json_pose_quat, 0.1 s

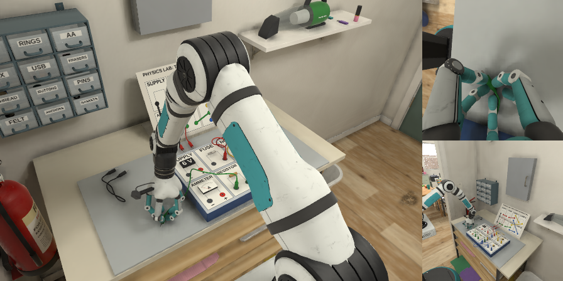R 547 61 15, -22 19 -96, 72 -63 -29, 36, tips 0 -26 133, 11 -4 139, 15 21 133, -15 21 133, -12 -5 139. Base. Camera -35 255 811, 66 -41 -63, -52 -85 1
{"arm": {"position": [0.547, 0.061, 0.015], "rotation": [0.135, -0.901, -0.407, 0.061], "gripper": 0.036, "thumb": [0.000, -0.026, 0.133], "index": [0.011, -0.004, 0.139], "middle": [0.015, 0.021, 0.133], "ring": [-0.015, 0.021, 0.133], "little": [-0.012, -0.005, 0.139]}, "base": [0.000, 0.000, 0.000]}

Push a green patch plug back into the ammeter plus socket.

{"arm": {"position": [0.547, 0.061, 0.012], "index": [0.009, -0.004, 0.138], "middle": [0.016, 0.021, 0.133], "little": [-0.010, -0.004, 0.138]}}
